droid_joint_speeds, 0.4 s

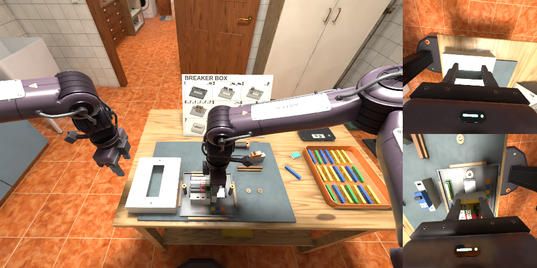R joints 100 19 -114 105 -68 6 85, 406 -44 94, -4 0 -100, -100 0 4, 42. L joints 124 55 -129 116 -72 13 57, 430 262 173, 0 0 -100, 100 -1 0, 54. Torso joints 751. Base. Camera 135 3 651, 67 1 -74, 1 -100 0

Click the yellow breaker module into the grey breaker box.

[-0.05, -0.05, -0.01, -0.08, 0.00, 0.03, -0.03, 0.70, 0.00, 0.00, 0.00, 0.00, 0.00, 0.00, 0.00, 0.51, 0.000, 0.000, 0.000, 0.000]
